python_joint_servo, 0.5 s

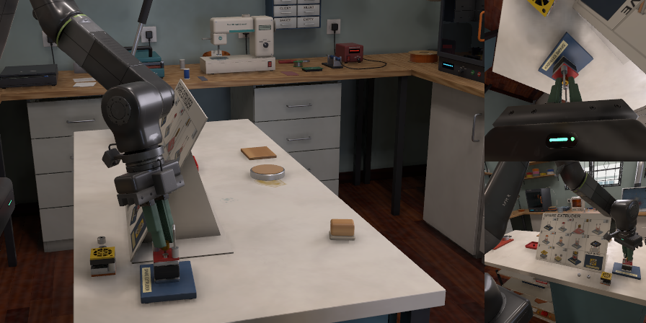R joints 36 49 76 -3 42 10, 517 -420 87, 18 -17 -97, 70 72 0, 13. Torso joints 444. Base. Camera 504 -1413 519, 14 95 -29, 99 -15 -2
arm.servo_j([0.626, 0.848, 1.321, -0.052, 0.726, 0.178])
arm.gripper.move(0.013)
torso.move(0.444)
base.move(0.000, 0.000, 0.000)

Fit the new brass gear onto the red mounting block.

arm.servo_j([0.626, 0.862, 1.325, -0.051, 0.709, 0.178])
arm.gripper.move(0.023)
